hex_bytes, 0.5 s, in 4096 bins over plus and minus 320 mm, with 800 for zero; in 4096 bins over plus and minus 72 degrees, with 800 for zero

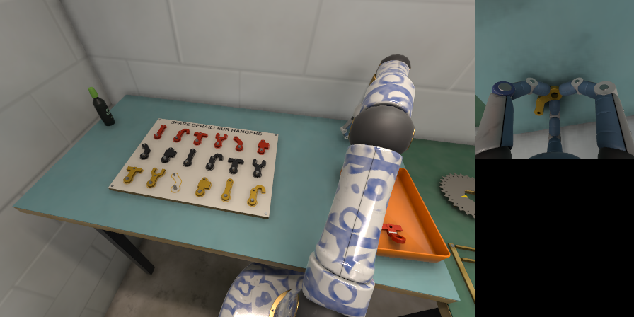R 415 519 564, -1 100 0, -55 0 83, 17, tips 0 -17 131, 14 8 131, -15 9 131. Base. Camera 1509, 0 74 67, 100 0 0

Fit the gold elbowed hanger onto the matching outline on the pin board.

A5C8976EE7FE7FB6C1FB1800800800800800800800800800800800800
